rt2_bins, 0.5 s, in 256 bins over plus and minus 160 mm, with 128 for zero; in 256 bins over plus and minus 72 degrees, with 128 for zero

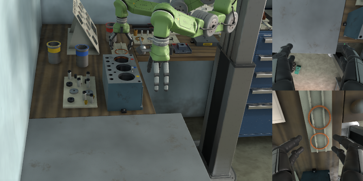R 459 -278 84, 0 1 -100, -100 10 0, 79, tips 18 -48 147, 18 48 147, -18 47 147, -18 -48 147. L 417 480 292, 0 0 -100, 0 -100 0, 126, tips 18 74 147, 18 -74 147, -18 -74 147, -18 74 147. Base. Camera 745 1770 1017, -16 -85 -51, -99 15 6

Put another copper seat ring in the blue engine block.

0 119 85 100 128 128 130 95 128 128 128 128 128 128 128 128 128 128 128 128 128 128 128 128 128 128 0 128 128 128 128 128 128 128 128 128 128 128 128 128 128 128
